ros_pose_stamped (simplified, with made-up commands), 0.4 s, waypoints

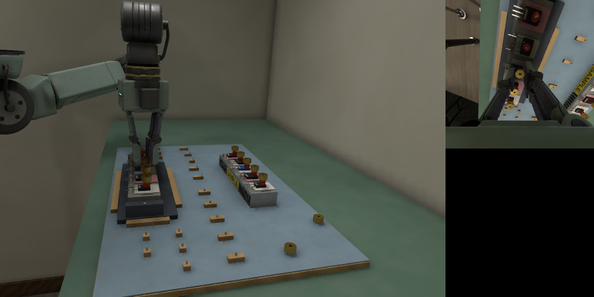R 454 -217 88, -1 1 -100, 99 -12 -1, 15. Base. Camera 214 -783 292, 58 76 -29, 80 -60 5
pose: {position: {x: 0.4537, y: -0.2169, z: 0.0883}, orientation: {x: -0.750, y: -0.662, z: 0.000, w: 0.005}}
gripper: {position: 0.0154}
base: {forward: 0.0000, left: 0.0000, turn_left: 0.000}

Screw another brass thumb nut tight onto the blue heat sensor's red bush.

pose: {position: {x: 0.4547, y: -0.2167, z: 0.0883}, orientation: {x: -0.731, y: -0.683, z: 0.000, w: 0.005}}
gripper: {position: 0.0304}
base: {forward: -0.0002, left: 0.0000, turn_left: 0.000}
